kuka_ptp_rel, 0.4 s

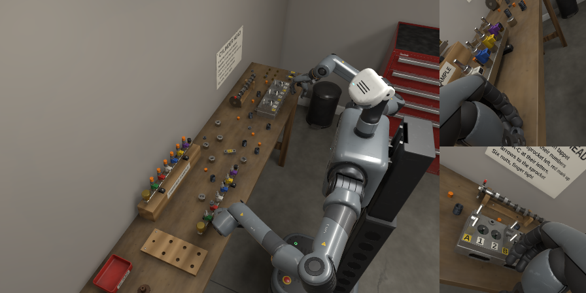R joints -46 55 58 118 -109 72 -169, 342 -522 160, 1 1 -100, 92 -40 0, 36, tips 17 21 123, 26 73 125, 6 73 124, -13 40 66. L joints 4 87 -23 123 100 -44 -38, 450 286 17, 0 0 -100, -45 89 0, 8, tips 17 -33 124, 24 -57 124, 6 -58 124, -13 -40 59. Torso joints 664. Base. Camera 210 963 1194, 26 -66 -71, -93 -36 0

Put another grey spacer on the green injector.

R: PTP_REL {A1 -0.05, A2 -0.12, A3 0.03, A4 -0.02, A5 0.04, A6 -0.05, A7 -0.13}
L: PTP_REL {A1 -0.89, A2 3.39, A3 3.81, A4 1.77, A5 3.56, A6 -0.54, A7 0.96}
L: GRIP(0.5)
L: SET_ring({ring_x 0.0, ring_y -0.5, ring_z -1.0})
